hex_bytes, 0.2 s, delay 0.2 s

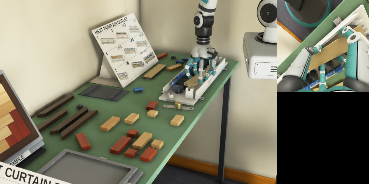R 272 619 1600, 0 100 -9, -85 5 53, 67, tips 0 -17 150, 74 -24 147, 31 43 146, -32 43 146, -74 -24 147. Base. Camera 688, -1 40 92, 100 3 0

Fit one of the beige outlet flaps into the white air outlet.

7F07DE7F08AD7E7787AB080080080080080080080080080080C7FC806800800800800800800
